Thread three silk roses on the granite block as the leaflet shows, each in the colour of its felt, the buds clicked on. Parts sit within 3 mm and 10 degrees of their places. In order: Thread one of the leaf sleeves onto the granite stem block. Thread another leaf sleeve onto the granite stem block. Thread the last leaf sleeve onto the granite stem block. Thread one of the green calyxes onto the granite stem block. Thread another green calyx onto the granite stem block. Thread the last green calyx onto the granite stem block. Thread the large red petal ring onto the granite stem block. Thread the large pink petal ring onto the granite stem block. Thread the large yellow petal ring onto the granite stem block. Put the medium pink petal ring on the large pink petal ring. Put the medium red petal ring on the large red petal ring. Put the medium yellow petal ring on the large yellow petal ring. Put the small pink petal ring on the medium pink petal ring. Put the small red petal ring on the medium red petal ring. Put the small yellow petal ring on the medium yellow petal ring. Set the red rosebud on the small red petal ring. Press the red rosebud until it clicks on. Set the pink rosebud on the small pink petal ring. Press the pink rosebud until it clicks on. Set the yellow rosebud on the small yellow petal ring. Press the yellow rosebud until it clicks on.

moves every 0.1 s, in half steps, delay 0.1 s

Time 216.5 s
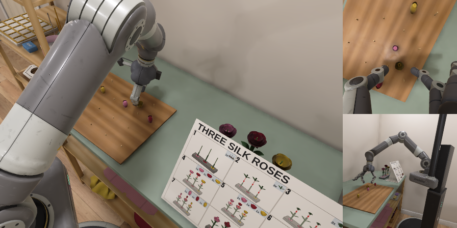C548 R472669431481598507526498597056t500459676i530625657m500539678r470624657e475545345

R500542500m500495500
R500534500t500505500m500495500
R498524499t500505500m500495500
R500516500t500505500m500495500
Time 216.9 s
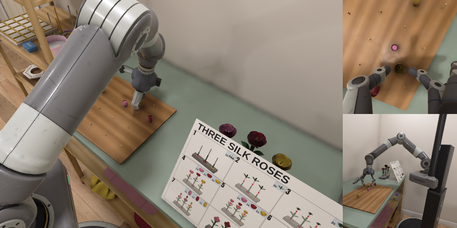C548 R472678431480598507526498597045t500464676i530625657m500532678r470624657e477550348

Rt500505500m500495500
Rt500505500m500495500
Rt500505500m500495500
Rt500505500m500495500
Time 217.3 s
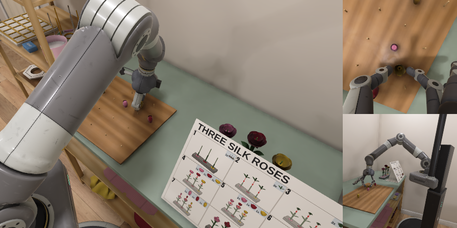C548 R472679431480598507526498597033t500470676i530625657m500527678r470624657e477551348

Rt500505500m500495500
Rt500504500m500495500
Rt500501500i500499500m500497499
Rt500504498i500495504m500492497r500496504
Rt500507497i500493506m500487495r500493506
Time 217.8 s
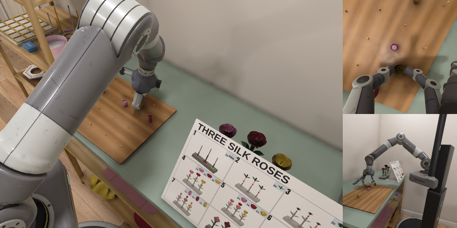C548 R472679431480598507526498597027t500473676i530624657m500523679r470624657e477551348

Rt500508497i500492506r500493506
R500498500t500509497i500492506m500488496r500492506
R500486500i500492506r500492506
R503470500t500508498i500492505r500492506
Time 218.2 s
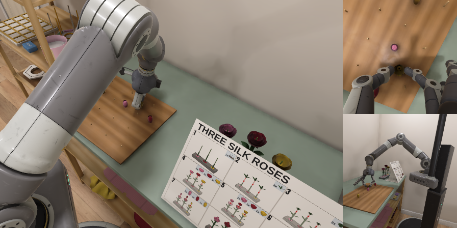C548 R472679431480598507526498597024t500474675i530615664m500521677r470617663e477551348

R514448496i500492505r500492505
R529430490i500492505r500492505
R548426483i500492505r500492505
R563430477i500492505r500492505
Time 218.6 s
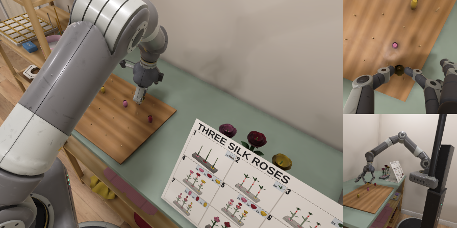C548 R475668430481598507526498597023t500475675i530606670m500521677r470607670e476545344

R573438472i500491504r500493503
R577446468
R579452465e521494463
R580456463i500499501r500496501
